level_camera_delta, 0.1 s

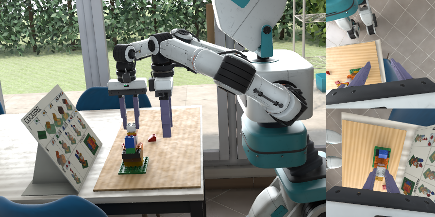R -154 580 1645, 0 100 1, -100 0 6, 31. L -23 513 1406, 0 100 0, -6 0 -100, 76. Base. Camera 733, -2 30 95, 100 7 0

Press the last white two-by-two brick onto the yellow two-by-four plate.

R500503500500500500490 B500500500
